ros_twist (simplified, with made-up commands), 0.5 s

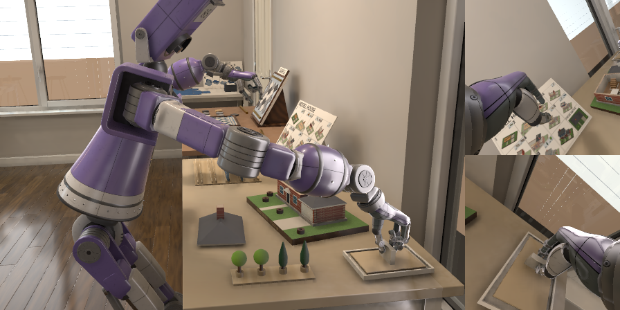R 639 -333 44, 0 0 -100, 100 5 0, 9, tips 15 33 125, 24 56 126, 6 57 125, -10 41 66. L 421 412 317, 39 -15 -91, -85 31 -42, 13, tips 15 -27 125, 15 -66 126, 7 -44 74, -10 -40 66. Base. Camera 150 -1354 592, 10 96 -27, 99 -11 -2

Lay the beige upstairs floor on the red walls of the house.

right_twist: {linear: {x: 0.000, y: 0.000, z: 0.014}, angular: {x: 0.00, y: 0.00, z: 0.00}}
right_gripper: {position: 0.000}
right_thumb: {thumb_x: 0.002, thumb_y: 0.026, thumb_z: -0.010}
right_index: {index_x: -0.002, index_y: -0.012, index_z: -0.004}
right_middle: {middle_x: -0.001, middle_y: -0.013, middle_z: -0.005}
right_ring: {ring_x: 0.000, ring_y: 0.000, ring_z: -0.009}
left_twist: {linear: {x: 0.000, y: 0.000, z: 0.000}, angular: {x: 0.00, y: 0.00, z: 0.00}}
left_gripper: {position: 0.013}
left_thumb: {thumb_x: 0.000, thumb_y: 0.000, thumb_z: 0.000}
left_index: {index_x: 0.000, index_y: 0.000, index_z: 0.000}
left_middle: {middle_x: 0.000, middle_y: 0.000, middle_z: 0.000}
left_ring: {ring_x: 0.000, ring_y: 0.000, ring_z: 0.000}
cmd_vel: {linear: {x: 0.000, y: 0.000}, angular: {z: 0.000}}
